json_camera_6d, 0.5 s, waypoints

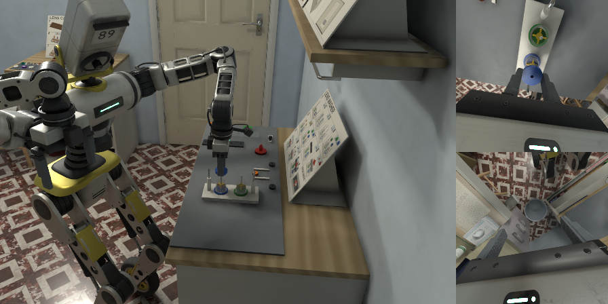R -352 40 841, -2 87 50, 49 -42 76, 110. L -22 55 1243, -2 87 50, -8 49 -87, 38. Base. Camera 1539, 2 -87 -50
{"right": {"position": [-0.352, 0.040, 0.841], "rotation": [-0.873, -0.257, 0.414, 0.487, -0.425, 0.763], "gripper": 0.110}, "left": {"position": [-0.022, 0.055, 1.243], "rotation": [0.996, 0.059, -0.064, -0.085, 0.492, -0.866], "gripper": 0.038}, "base": [0.000, 0.000, 0.000]}

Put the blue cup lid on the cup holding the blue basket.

{"right": {"position": [-0.353, 0.040, 0.841], "rotation": [-0.873, -0.257, 0.414, 0.487, -0.424, 0.763], "gripper": 0.110}, "left": {"position": [-0.022, 0.067, 1.250], "rotation": [0.996, 0.056, -0.066, -0.085, 0.493, -0.866], "gripper": 0.029}, "base": [0.000, 0.000, -0.001]}
